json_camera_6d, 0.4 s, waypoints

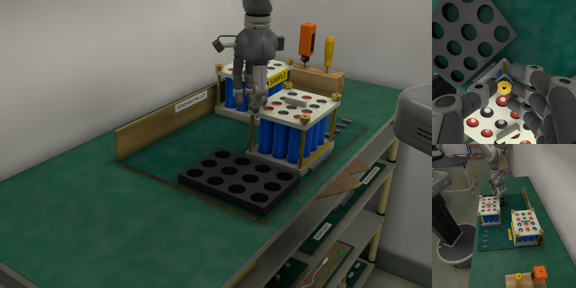R 90 -107 1202, -2 89 45, -18 -45 88, 19, tips 0 -22 176, 30 16 177, 0 20 178, -30 16 177. Base. Camera 623, 2 -89 -45
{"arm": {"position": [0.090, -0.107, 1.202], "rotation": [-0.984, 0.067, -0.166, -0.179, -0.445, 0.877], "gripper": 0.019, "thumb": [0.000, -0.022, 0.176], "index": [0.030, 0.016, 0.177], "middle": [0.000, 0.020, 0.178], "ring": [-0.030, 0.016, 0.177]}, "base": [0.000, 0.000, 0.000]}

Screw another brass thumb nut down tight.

{"arm": {"position": [0.091, -0.107, 1.202], "rotation": [-0.717, -0.322, 0.618, 0.697, -0.316, 0.644], "gripper": 0.004, "thumb": [0.000, -0.014, 0.174], "index": [0.030, 0.015, 0.177], "middle": [0.000, 0.014, 0.176], "ring": [-0.030, 0.016, 0.177]}, "base": [0.000, 0.000, 0.000]}
